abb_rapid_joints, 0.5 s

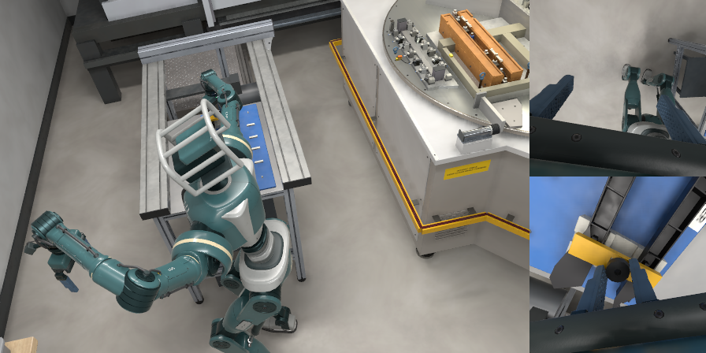R joints 59 83 -75 30 -77 79 157, 254 -784 81, 0 1 -100, 53 85 1, 30. L joints -10 133 35 97 136 -101 29, 366 316 447, 0 0 -100, 0 -100 0, 110. Torso joints 383. Base. Camera -399 961 1560, 18 -66 -73, -98 -12 -14
T_ROB_R: MoveAbsJ [58.5,83.1,-75.4,30.2,-77.1,79.2,157.2], vmax, fine, tool0;
T_ROB_R: g_MoveTo 30.4;
T_ROB_L: MoveAbsJ [-9.8,133.5,34.8,96.9,135.9,-100.7,29.1], vmax, fine, tool0;
T_ROB_L: g_MoveTo 110.0;
Set_torso [383.3];
Set_base [0.0,0.0,0.0];

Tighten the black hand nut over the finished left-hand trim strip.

T_ROB_R: MoveAbsJ [57.0,82.4,-72.7,29.1,-78.5,79.9,89.6], vmax, fine, tool0;
T_ROB_R: g_MoveTo 36.8;
Set_base [-0.2,0.1,0.0];
